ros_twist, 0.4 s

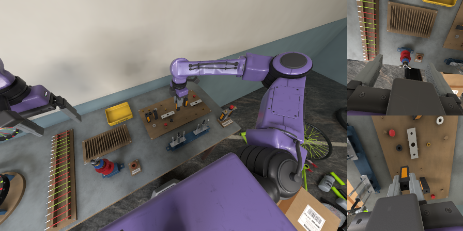R 486 -250 139, 0 0 -100, 100 2 0, 21. L 442 201 312, 0 0 -100, 0 -100 0, 94. Base. Head -27 55. Camera 115 -33 621, 52 -26 -82, -45 -89 0

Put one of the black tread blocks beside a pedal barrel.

right_twist: {linear: {x: -0.190, y: 0.136, z: 0.096}, angular: {x: 0.00, y: 0.00, z: 0.00}}
right_gripper: {position: 0.012}
left_twist: {linear: {x: 0.000, y: 0.000, z: 0.000}, angular: {x: 0.00, y: 0.00, z: 0.00}}
left_gripper: {position: 0.094}
cmd_vel: {linear: {x: 0.000, y: 0.000}, angular: {z: 0.000}}
head: {pan: 0.00, tilt: 0.00}
